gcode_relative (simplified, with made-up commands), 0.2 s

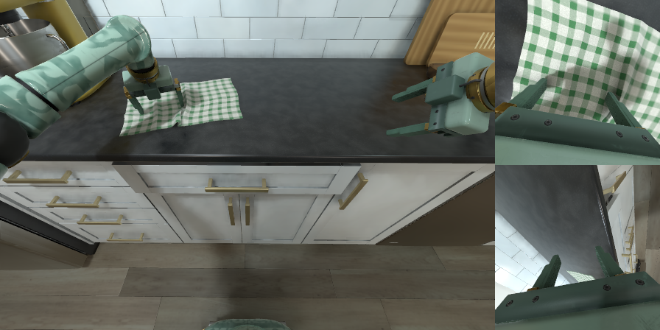R 519 -312 277, 61 23 -76, -79 21 -57, 66. L 704 266 181, 31 11 -94, 35 -94 0, 110. Base. Head 0 50. Camera 192 0 506, 64 0 -77, 0 -100 0

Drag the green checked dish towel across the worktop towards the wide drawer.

T2 G91 G1 X-7.2 Y-15.6 Z-0.1 A-0.2 B0.2 C4.0 S110.0
